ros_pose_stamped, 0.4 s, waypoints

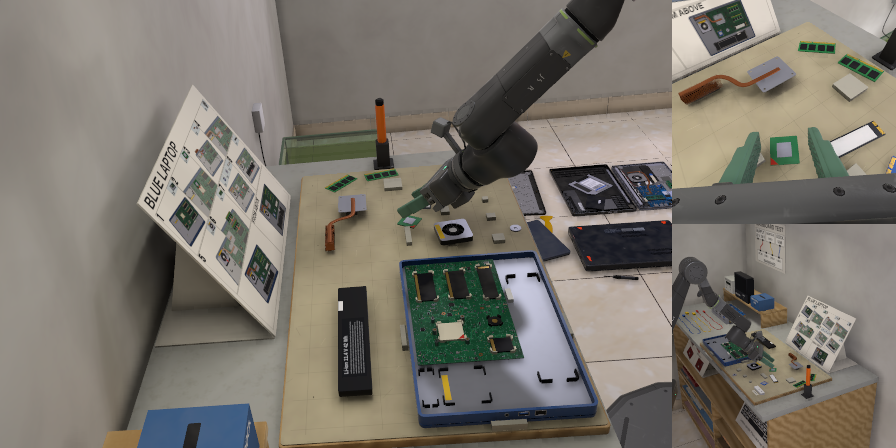R 628 162 59, 76 -6 -64, -8 -100 0, 49. Base. Camera 226 1138 724, 42 -72 -55, -89 -44 -10
pose: {position: {x: 0.6282, y: 0.1617, z: 0.0586}, orientation: {x: 0.906, y: -0.035, z: 0.422, w: 0.017}}
gripper: {position: 0.0494}
base: {forward: 0.0000, left: 0.0000, turn_left: 0.000}

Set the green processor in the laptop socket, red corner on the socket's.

pose: {position: {x: 0.6407, y: 0.1628, z: 0.0304}, orientation: {x: 0.906, y: -0.035, z: 0.421, w: 0.017}}
base: {forward: -0.0001, left: 0.0001, turn_left: 0.000}
